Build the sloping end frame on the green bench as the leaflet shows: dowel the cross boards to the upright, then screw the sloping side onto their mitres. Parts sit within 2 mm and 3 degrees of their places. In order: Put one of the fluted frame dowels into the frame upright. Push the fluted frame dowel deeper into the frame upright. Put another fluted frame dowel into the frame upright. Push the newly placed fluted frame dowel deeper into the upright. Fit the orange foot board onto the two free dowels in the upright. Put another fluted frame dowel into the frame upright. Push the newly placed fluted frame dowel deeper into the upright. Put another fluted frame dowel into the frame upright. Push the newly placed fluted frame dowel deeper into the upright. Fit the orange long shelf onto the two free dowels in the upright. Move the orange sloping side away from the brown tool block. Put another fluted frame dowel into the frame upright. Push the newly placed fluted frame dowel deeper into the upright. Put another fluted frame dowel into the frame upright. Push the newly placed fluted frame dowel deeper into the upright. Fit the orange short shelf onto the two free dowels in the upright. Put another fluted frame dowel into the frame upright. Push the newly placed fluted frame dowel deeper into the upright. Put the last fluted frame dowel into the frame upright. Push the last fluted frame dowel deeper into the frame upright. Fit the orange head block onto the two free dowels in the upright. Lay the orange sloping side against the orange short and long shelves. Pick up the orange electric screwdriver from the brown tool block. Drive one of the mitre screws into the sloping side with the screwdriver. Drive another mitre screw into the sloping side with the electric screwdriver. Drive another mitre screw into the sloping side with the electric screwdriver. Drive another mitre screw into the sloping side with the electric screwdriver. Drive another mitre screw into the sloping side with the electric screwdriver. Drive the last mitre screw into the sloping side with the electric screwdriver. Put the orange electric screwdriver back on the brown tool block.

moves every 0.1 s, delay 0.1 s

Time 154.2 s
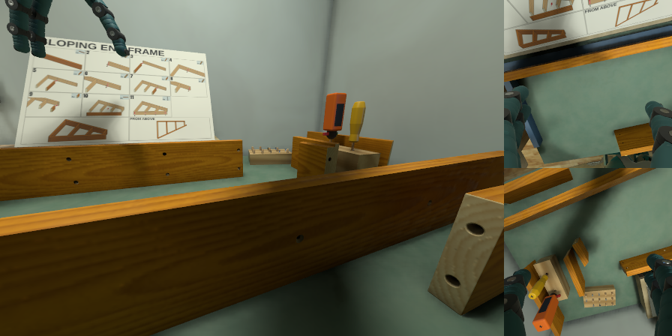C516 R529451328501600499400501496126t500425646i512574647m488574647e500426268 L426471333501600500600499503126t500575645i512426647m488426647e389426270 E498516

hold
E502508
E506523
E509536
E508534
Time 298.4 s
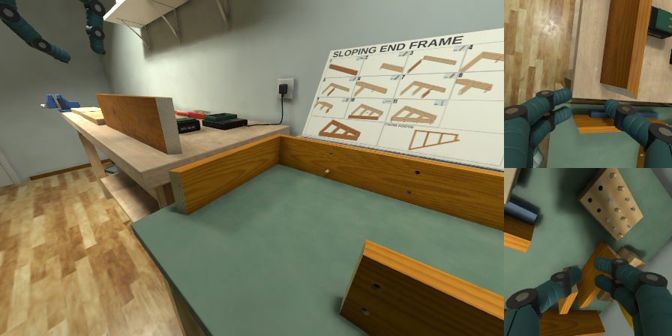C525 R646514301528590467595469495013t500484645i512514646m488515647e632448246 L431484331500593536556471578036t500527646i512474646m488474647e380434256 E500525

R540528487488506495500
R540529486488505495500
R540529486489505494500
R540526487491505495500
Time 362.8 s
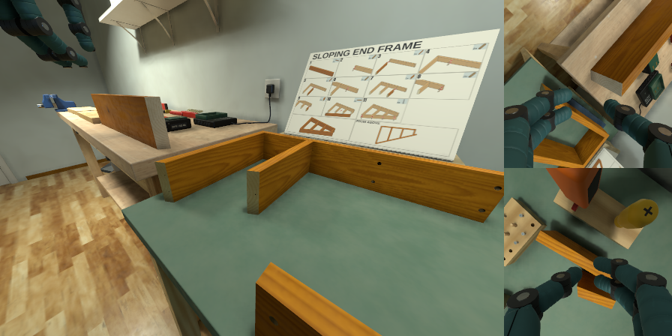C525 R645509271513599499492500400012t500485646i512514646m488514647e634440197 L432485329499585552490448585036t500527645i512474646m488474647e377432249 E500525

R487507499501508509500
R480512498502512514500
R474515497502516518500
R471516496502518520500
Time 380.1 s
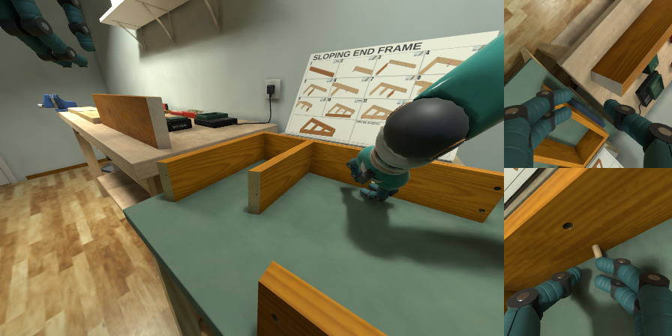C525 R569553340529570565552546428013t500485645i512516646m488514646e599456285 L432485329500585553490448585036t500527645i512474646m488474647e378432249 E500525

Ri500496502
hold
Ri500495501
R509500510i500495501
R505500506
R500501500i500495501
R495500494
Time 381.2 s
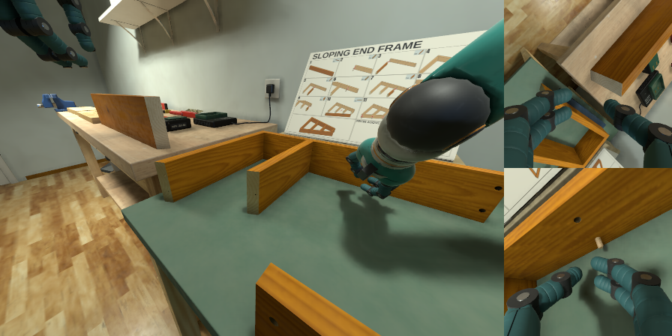C525 R564545335530568567553547429011t500485645i512512647m488514646e598453284 L432485329500585552490448585036t500527645i512474646m488474647e377431249 E500525

R498451498e510466484
R499453498e509468483
R499451499e509468481
R499453499e508472481
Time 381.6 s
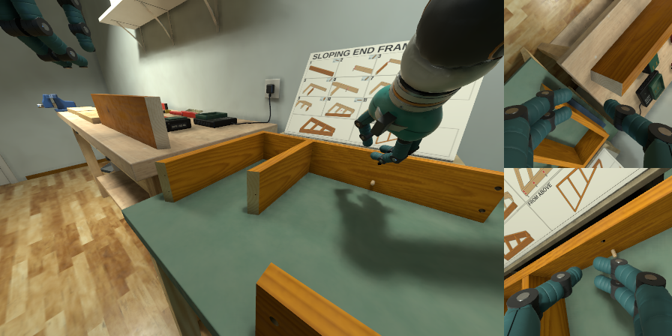C525 R563525333530568567553547429012t500485645i512514647m488514646e601439278 L432485329500585552490448585036t500527645i512474646m488474647e377432249 E500525

R499461499e508477483
R500472500
R500487500
hold
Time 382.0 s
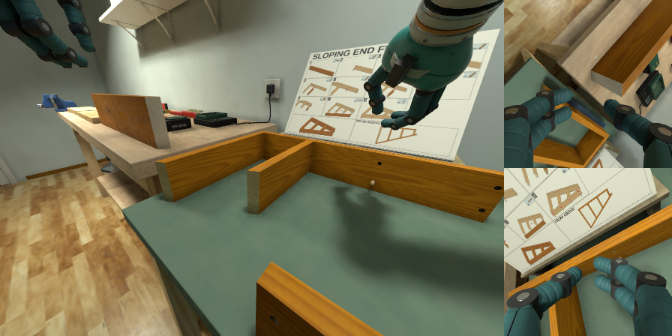C525 R563510333530568567553547429012t500485645i512514647m488514646e604429271 L432485329500585552490448585036t500527645i512474646m488474647e377432249 E500525

R500499500
hold
B500499500
B497495501
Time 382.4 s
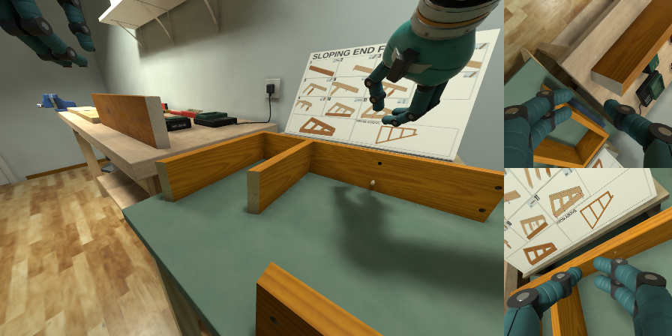C525 R563509333530568567553546429012t500485645i512514647m488514646e604429271 L432485329500585552490448585036t500527645i512474646m488474647e377432249 E500525

B492488502
B487479503
B483473503
B482471503
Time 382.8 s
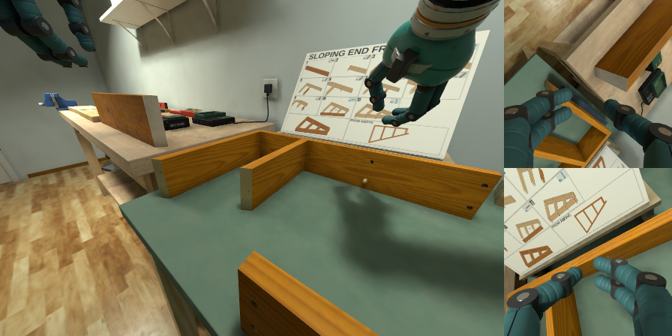C525 R563509333530568567553546429012t500485645i512514647m488514646e603429271 L432486329500585552490448585036t500527645i512474646m488474647e376432250 E500525

B483472503
B486477503
B490484502
hold
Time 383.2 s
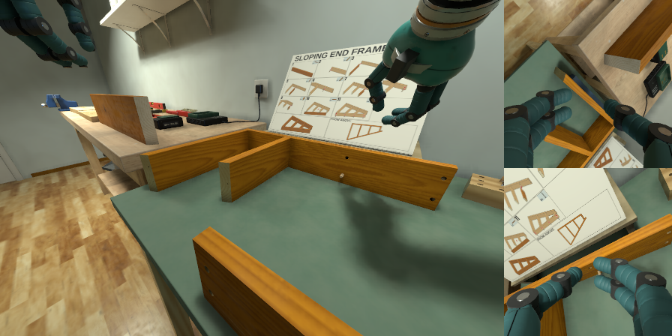C525 R563509333530568567552547429012t500485645i512514647m488514646e603429271 L432485329499585552490448585036t500527645i512474646m488474647e376432250 E500525

hold
hold
hold
R501500499
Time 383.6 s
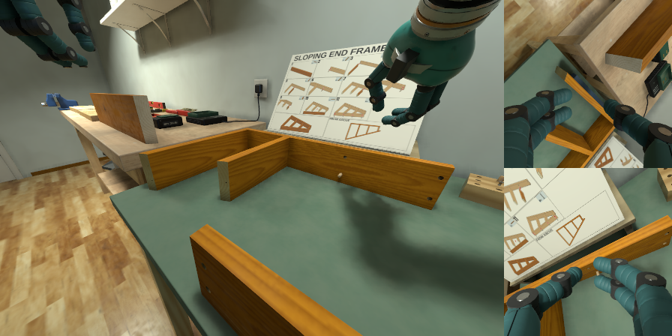C525 R563509333530568567553546429012t500485645i512514647m488514646e605429270 L432486329500585552490448585036t500527645i512474646m488474647e378431249 E500525

hold
hold
hold
hold
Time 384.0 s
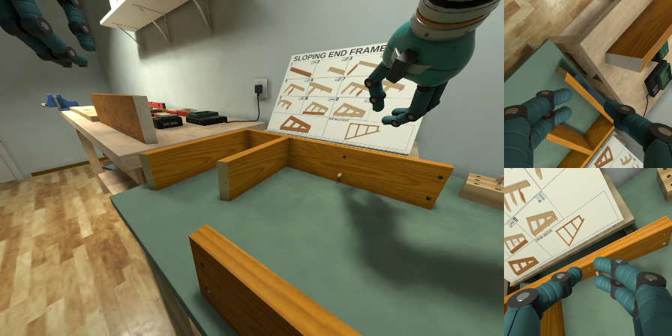C525 R563509333530568567553547429012t500485645i512514647m488514646e604429271 L432485329500585552490448585036t500527645i512474646m488474647e377432249 E500525

hold
R510504501498501505500
R521509503495503511500
R534514505492505517500
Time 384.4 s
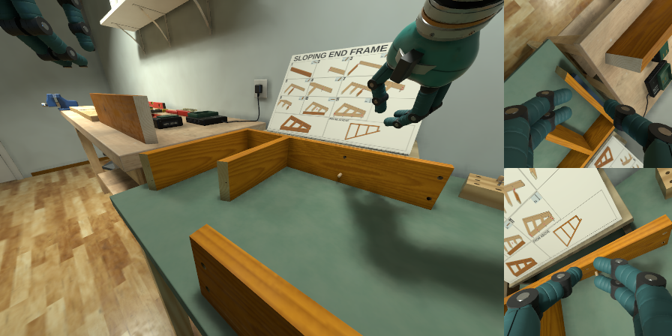C525 R566511333528571565549547427012t500485645i512514647m488514646e606429270 L432485329500585552490448585036t500527645i512474646m488474647e378432249 E500525

R543517506490505522500
R548520506489506524500e536513462
R548520506489506525500
R547519506490506525500
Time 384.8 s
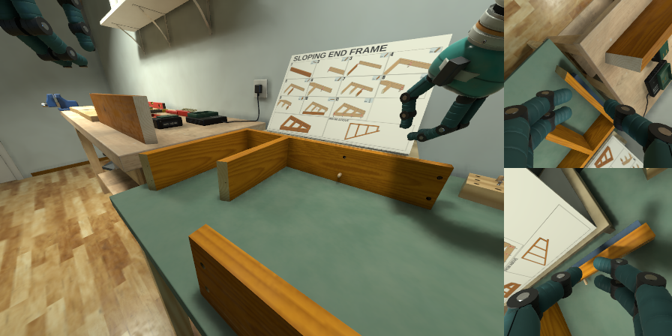C525 R584519335508586551527548416012t500485645i512514647m488514646e621435256 L432485329500585552490448585036t500527645i512474646m488474647e377432249 E500525

R547519506490507524500
R545517506490508523500
R541514505491509522500
R535507503493512521500
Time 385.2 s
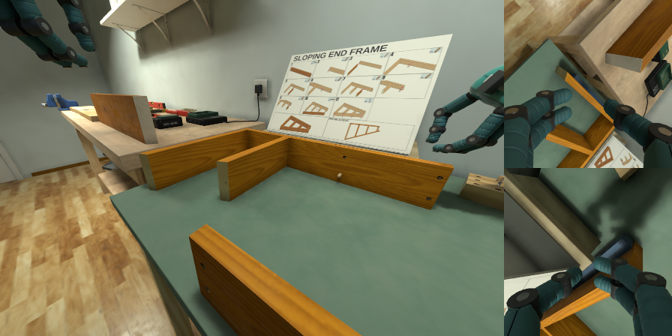C525 R603527338481590539501539408012t500485645i512514647m488514646e629442249 L432485329500585552490448585036t500527645i512474646m488474647e377432249 E500525

R529499502494516519500
R524494501494520516500
R521492500493521515500
R520491499493522515500
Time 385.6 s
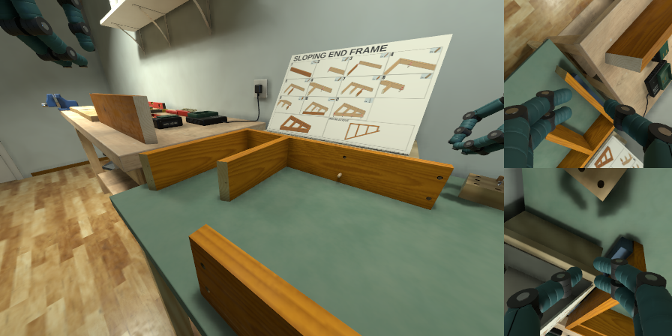C525 R615526338467587537468527409012t500485645i512514647m488514646e631447247 L432485329500585552490448585036t500527645i512474646m488474647e377432249 E500525

R521491499494522515500
R522491499494522514500
R521491499493522514500
R521491500493522515500
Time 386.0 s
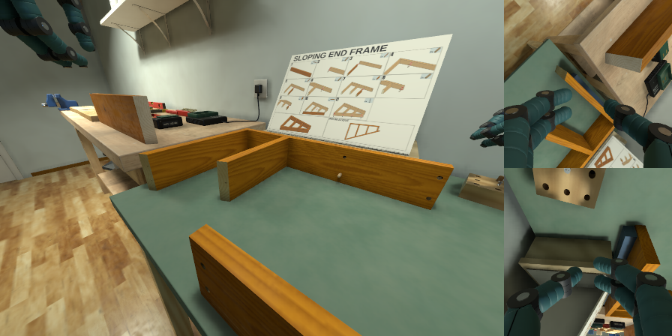C525 R624522338462583541436508424012t500485645i512514647m488514646e632448245 L432485329500585552490448585036t500527645i512474646m488474647e377432249 E500525

R521491500494522515500
R521492499494522514500
R522493499494522514500
R522501499494521514500
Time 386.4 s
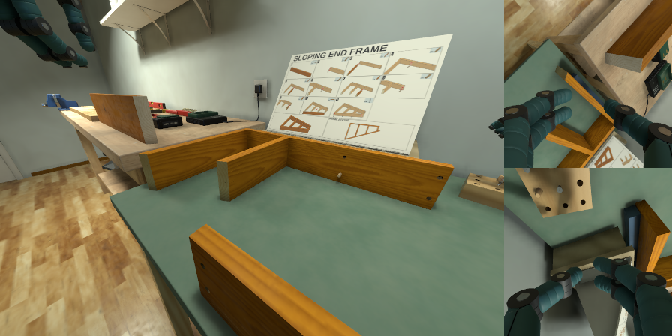C525 R633518338459578546415485449012t500485645i512514647m488514646e633449244 L432485329500585552490448585036t500527645i512474646m488474647e377432249 E500525

R522512500494520514500
R523527500494520513500
R523536500494519513500
R519535500496516510500
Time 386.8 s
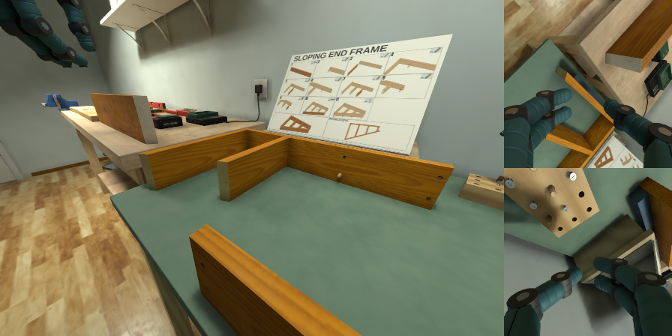C525 R643526338458574552409464479012t500485645i512514647m488514646e633454246 L432485329500585552490448585036t500527645i512474646m488474647e377432249 E500525

R514526500497511507500
R507513500499506503500
R502504500
R500500500500500500500
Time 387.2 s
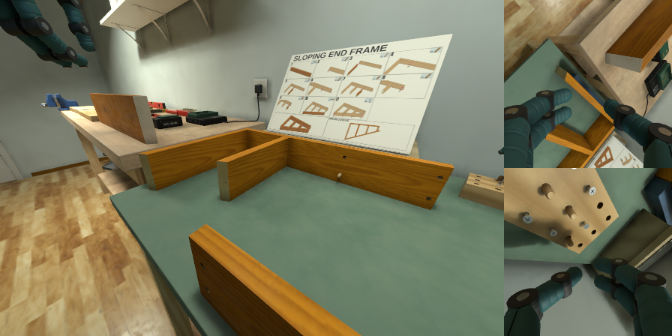C525 R648535338459572555411455493012t500485645i512514647m488514646e632462250 L432485329500585552490448585036t500527645i512474646m488474647e377432249 E500525

hold
hold
R501504500
R501508500t500501500
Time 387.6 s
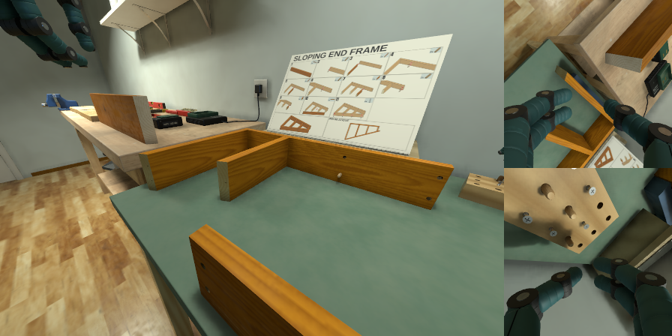C525 R648535338459573555411455493012t500485645i512514647m488514646e632462250 L432485329500585552490448585036t500527645i512474646m488474647e377432249 E500525

R501513501499500499500t500504498i500497499m500498499
R501516501t500501500i500499500m500501500
R501515501t500503499i500497499m500498499
R501512500t500504499i500497499m500497499
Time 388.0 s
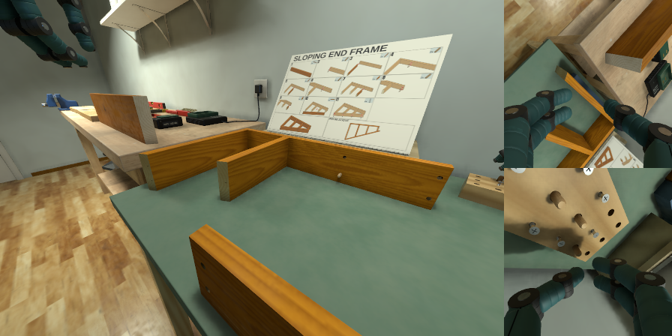C525 R649541338459573554411456493009t500487645i512513646m488514646e631466252 L432485329500585552490448585036t500527645i512474646m488474647e377432249 E500525

R500510501
R500509500t500498501i500501501m500500501
R500507500
R500505500
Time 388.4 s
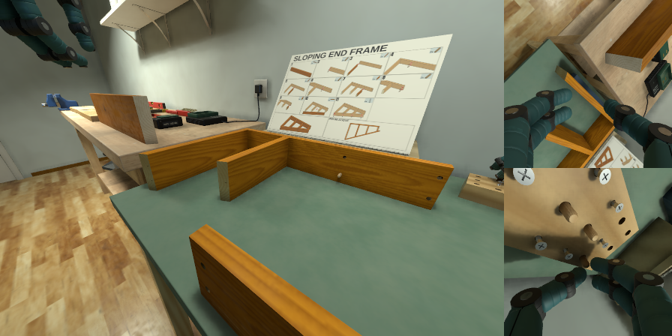C525 R649545338459573555411456493006t500489644i512511646m488512646e631469253 L432485329500585552490448585036t500527645i512474646m488474647e377432249 E500525

hold
Rt500498501
hold
Rt500497501
Rt500502501i500496500m500496500
R499503500499500500500t500503501i500495500m500495500
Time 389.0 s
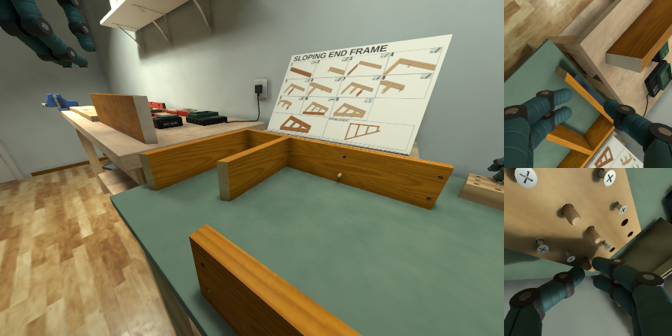C525 R649545338460573555411456493008t500488645i512512647m488513647e631470254 L432485329500585552490448585036t500527645i512474646m488474647e377432249 E500525

Rt500504501i500495500m500495500
R498503499499499500500t500504500m500495500
R499503499t500498500i500499499m500495500
Rt500502499i500495498m500499499
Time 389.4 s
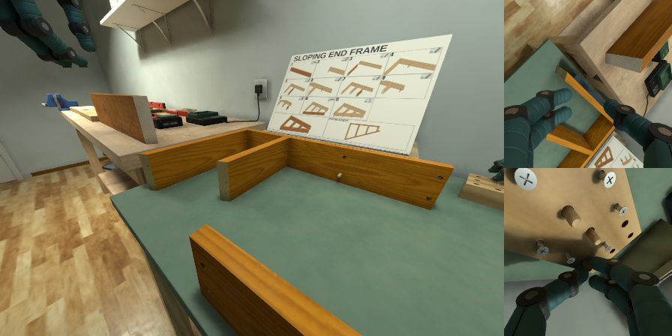C525 R649546338459574554411456493000t500492645i512510648m488507647e631470254 L432485329500585552490448585036t500527645i512474646m488474647e377432249 E500525

R500503500t500504498i500492497m500498498
R500503500i500493497
Ri500492497
hold
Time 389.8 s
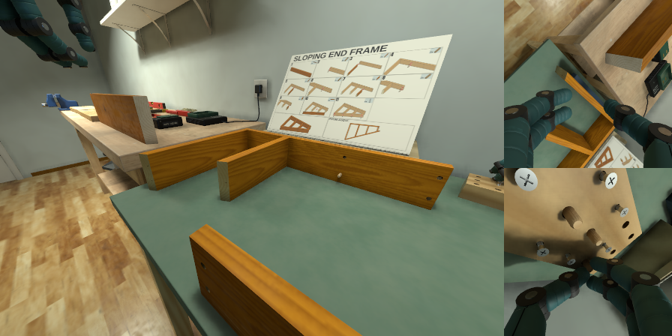C525 R649546338459574554411456493000t500493644i512510647m488505645e630471254 L432485329500585552490448585036t500527645i512474646m488474647e377432249 E500525

hold
hold
hold
R500500500
R500498500
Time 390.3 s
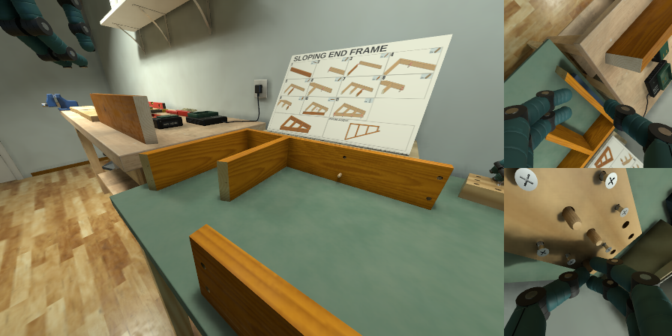C525 R649546338459574554411456493000t500493644i512510647m488505645e630471254 L432485329500585552490448585036t500527645i512474646m488474647e377432249 E500525

R500495500
R500491500t500501500i500494498m500501501
R500489500
R500489500e499488499
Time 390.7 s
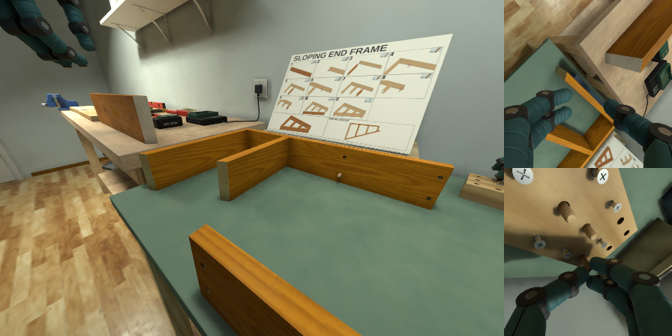C525 R648543338459574554411456493000t500492645i512510647m488505645e631469253 L432485329500585552490448585036t500527645i512474646m488474647e377432249 E500525

R500489500i500495498e499488499
R500488500e501491497
R500491500
R499494500
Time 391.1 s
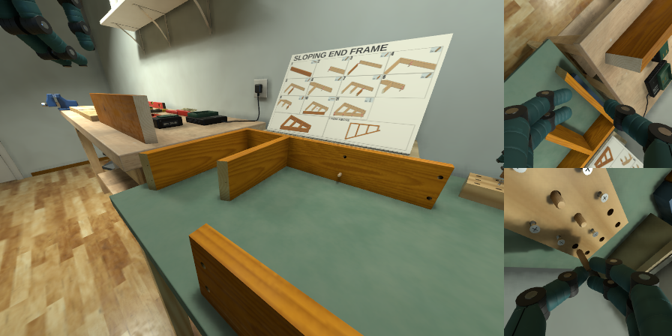C525 R649538338459574554411456493000t500492645i512509647m488506646e631464253 L432485329500585552490448585036t500527645i512474646m488474647e377431249 E500525

hold
hold
hold
hold
R496491495 L507505501498497498500t500496500i500504500m500504500
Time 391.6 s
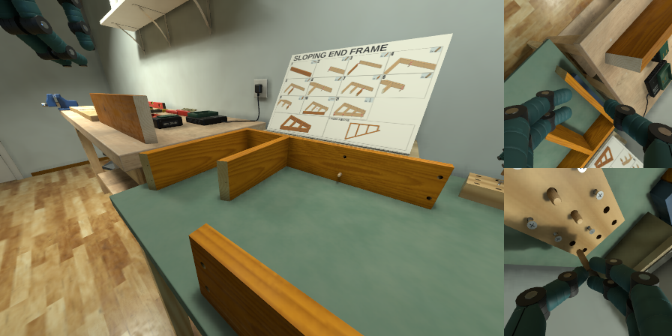C525 R648537338459574554411456493000t500492645i512509647m488506646e631463252 L432485329500585552490448585036t500527645i512474646m488474647e377431249 E500525

R490482489 L515511503496494496500t500489500i500511500m500511500
R483474484500498498500 L523516505494492494500t500491498i500506499m500507499
R476473483500494495500 L529521507492489492500t500498500i500502500m500502500
R472476485500490492500 L533523507491488491500t500498500i500502500m500502500
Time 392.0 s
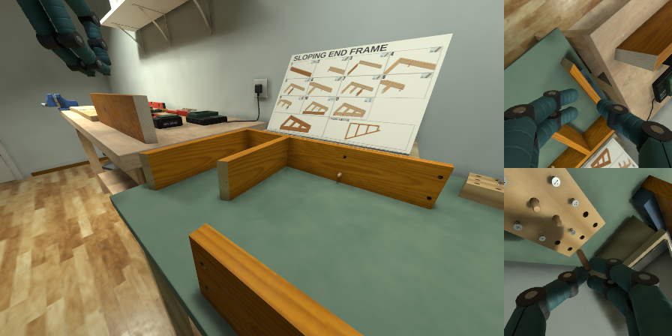C525 R643529333460575553410458491000t500492645i512509647m488506646e634455245 L440490331501589546478455587019t500518645i512481646m488482646e381431255 E500525

R469481488500487490500 L533524508491488491500t500485494i500512496m500512496e525500530
R468484490500486489500 L532524507491487491500t500498500i500502500m500503500
R468484490500485488500 L532523507491487491500t500495498i500505499m500505499
R468484490500485488500 L532524507491488491500t500488495i500510497m500510497
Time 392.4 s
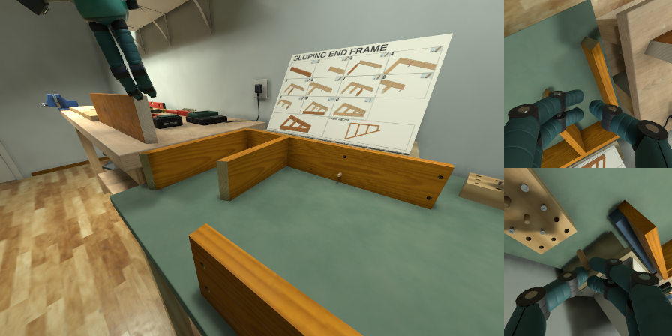C525 R630521328463581546408472474000t500492645i512509647m488506646e636447234 L454501333505594534457472586008t500511643i512487645m488487645e392432268 E500525

R468484490500485488500 L532524507491488491500t500501501i500500501m500500501
R467485490500485488500 L531524507491488491500t500494498i500505498m500506498
R468485490500485488500 L531524507491488491500t500511505i500494503m500493503
R468485490500485488500 L531524506491488491500
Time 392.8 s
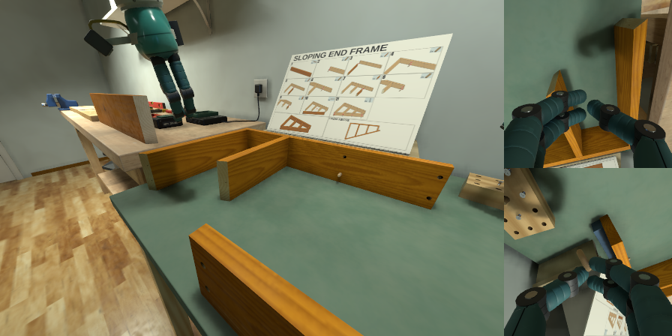C525 R616514323469587539412489453000t500492645i512509647m488506646e636445229 L468511336513597522439491579000t500507642i512491644m488492644e402437278 E500525

R468484490501486489500 L531524506491489491500
R467484490501486489500 L532524507491489491500
R467485490500485488500 L530523507493490492500e523517514
R467485490500485488500 L520521504496494495500i500499500
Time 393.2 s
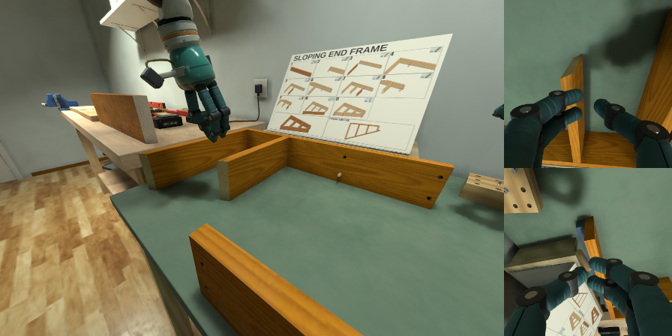C525 R602508319476591534424504436000t500492645i512509647m488506646e636443228 L482521339523597511426510567012t500515645i512486647m488486647e411446286 E500525

R467484490500486488500 L508519501
R467486489500486488500 L501519500
R467484490500485488500 L499514500
R468485491500485488500e491488517 L500510500
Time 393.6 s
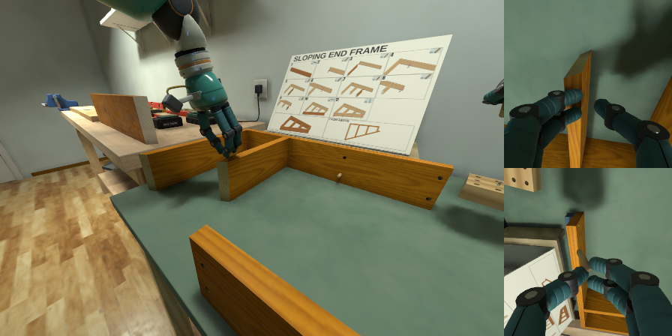C525 R588501314487594531441517421000t500492645i512509647m488506646e634441232 L486530340525596509424514564013t500516645i512486646m488486647e416451289 E500525

R469488492500486488500e489487520 L499510500
R470492496500487488500e487487523
R473498502500488487500 Li500498503
R476505508500488486500t500503499i500496499 Li500497503
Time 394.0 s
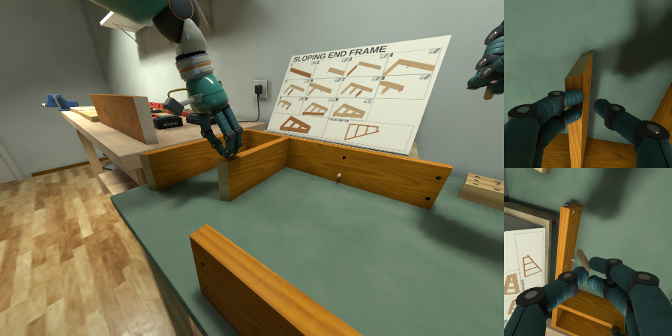C525 R575497312498596529463526411000t500492645i512509647m488506646e630436240 L486530340526596509425514564012t500516645i512487644m488486647e416452290 E500525

R478510512500489485500 L498509501500500501500i500497504
R480515516500491484500
R482518518501491484500 Li500496505
R483519519501491484500e468495536
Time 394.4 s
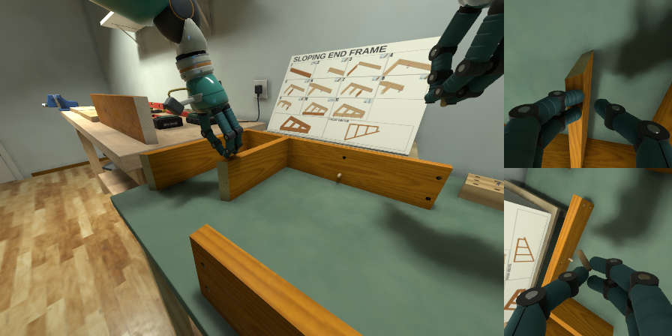C525 R567502317515594530484533407000t500492645i512510647m488506646e620431256 L486530340526596509424515564012t500516645i512487645m488486647e416452290 E500525

R483519519501491484500e463495536 Li500495505
R482519519501491484500e462500534
R482520519501491484500 Li500494505
R483520519501491484500 L498510501i500493505
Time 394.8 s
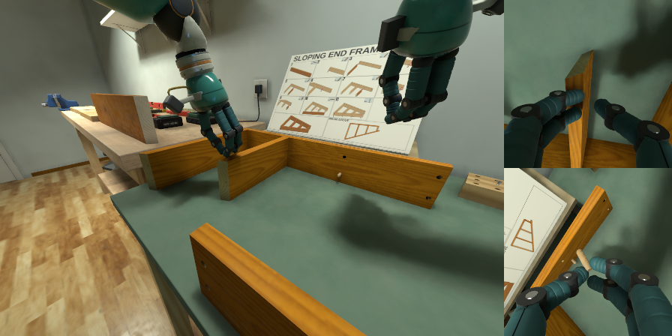C525 R559510325533588535505535406000t500492645i512510647m488506646e604430272 L486529340526596509424515564012t500516645i512488646m488486647e416452290 E500525

R483522519501491484500
R482527520501491484500 Li500493504
R482533521501491485500 Li500492504
R484537521501492486500
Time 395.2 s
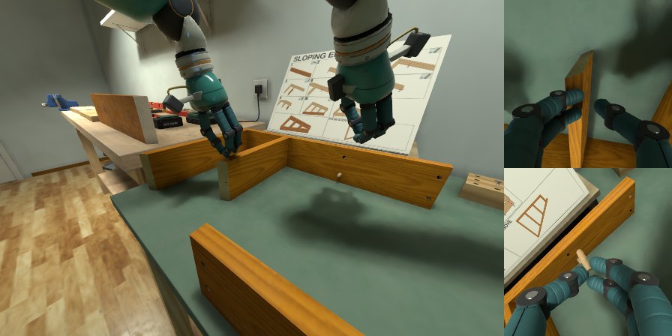C525 R552521333548578541526532409000t500492645i512510647m488506646e586435285 L486529340526596509424514564012t500516645i512487647m488486647e416452290 E500525

R488538520501494489500 Li500492504
R496532519500496493500e476523511 Li500491504
R504524518500497496500t500503498i500495498
R508516514t500505498i500494498m500498499
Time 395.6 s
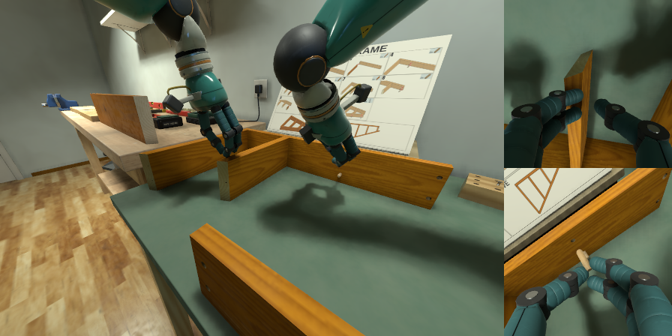C525 R549535341555570545537528411000t500492645i512510647m488506646e572447292 L486529340526596509424514564013t500516645i512486647m488486647e416452290 E500525

R507512510t500504498
R504505506t500503499i500495498m500499500 Li500491503
hold
R501500501
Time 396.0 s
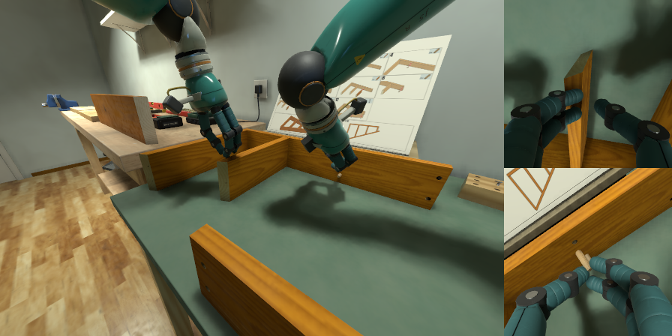C525 R551539344555570546538528412000t500493645i512510648m488505646e571451293 L486529340526596509424514564013t500516645i512486646m488486647e416452290 E500525

Li500491504
Li500491504
hold
R499501502
hold
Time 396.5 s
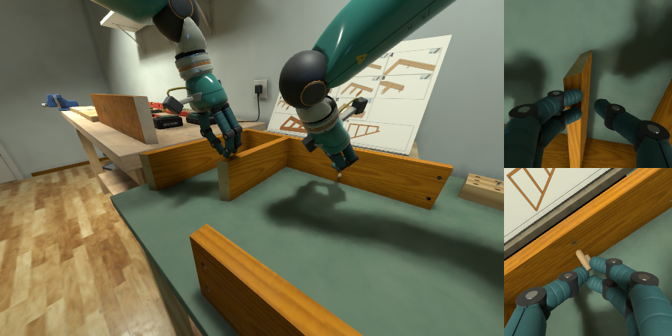C525 R551539344555570546538528412000t500493645i512510647m488505646e572451293 L486530340526596509424514564013t500516645i512486646m488486647e416452290 E500525

R500501502 Li500490505
hold
hold
hold
R501501503500502499500
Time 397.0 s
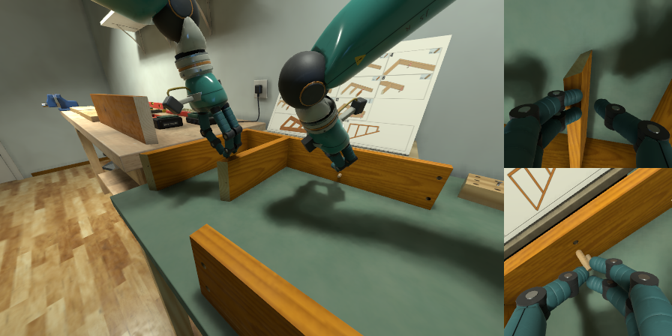C525 R551539344555570546538528412000t500493645i512510647m488505646e571451293 L486530340526596509424514564013t500516645i512486646m488486647e416452290 E500525

R503500504501504499500
R504500505501504499500
R504501505500503499500
R502501504500502499500
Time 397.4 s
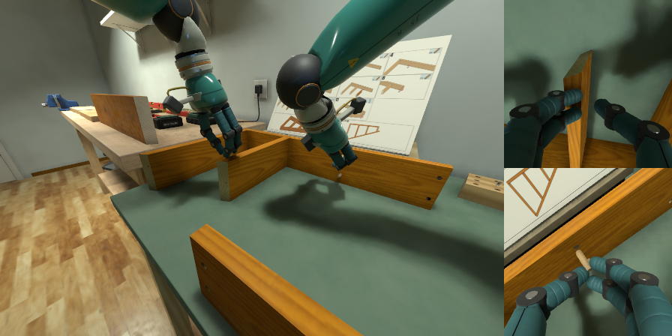C525 R553539346558568544535528411000t500493645i512510647m488505646e570452293 L486529340526596509424514564013t500516645i512486646m488486647e416452290 E500525

R501501502
Li500489505
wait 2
R501501502
R502502503499500501500
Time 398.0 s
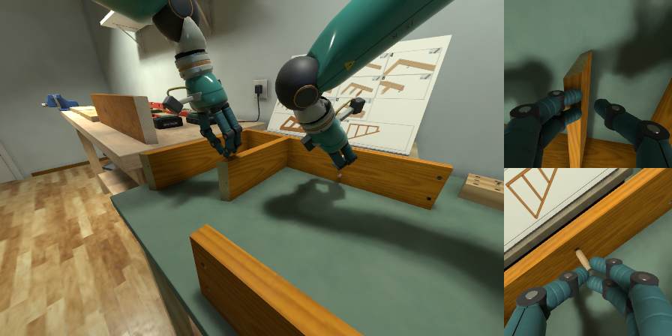C525 R553539346559568544534528410000t500493645i512510647m488505646e570452294 L486529340526596509424514564013t500516645i512486646m488486647e416452290 E500525

R502503504
R502503503
R502504503
R502504503
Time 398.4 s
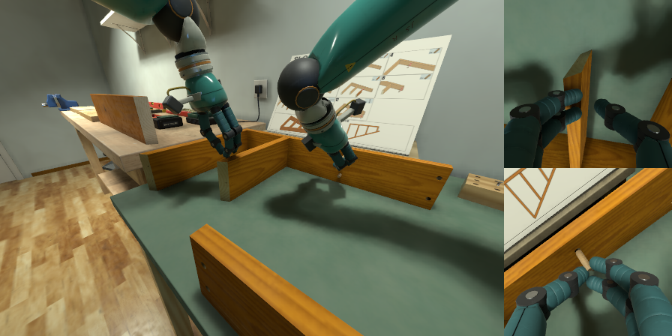C525 R554540347559569543533528410000t500493645i512510647m488505646e570453294 L486529340526596509424514564013t500516645i512486646m488486647e416452290 E500525

R501504503
R501504503
R502503503
R502501503
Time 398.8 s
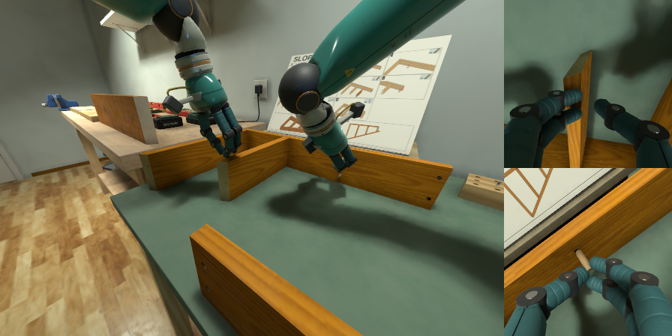C525 R554541348559569543534528410000t500493645i512510647m488505646e571454294 L486529340526596509424514564013t500516645i512486646m488486647e416452290 E500525

R502500503
R502500503 Li500488505
R502500503
R502499503t500502499i500493497
